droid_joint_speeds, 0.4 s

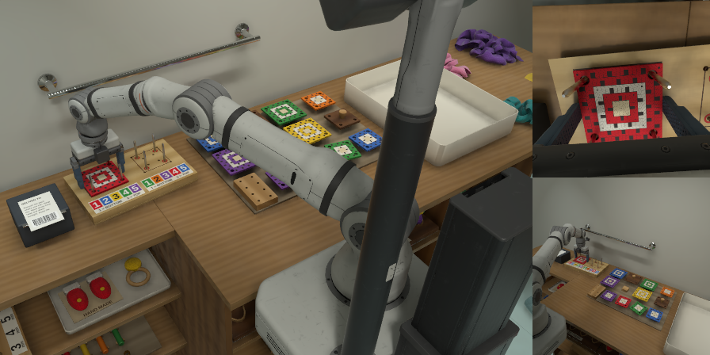R joints -24 72 43 -1 62 20, 754 299 43, 5 0 -100, 6 -100 0, 103. Torso joints 490. Base. Camera -419 578 994, 63 -43 -64, -55 -83 2

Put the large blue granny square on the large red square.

[0.00, -0.02, 0.01, 0.00, 0.01, 0.00, 0.00, 0.000, 0.000, 0.000, 0.000]
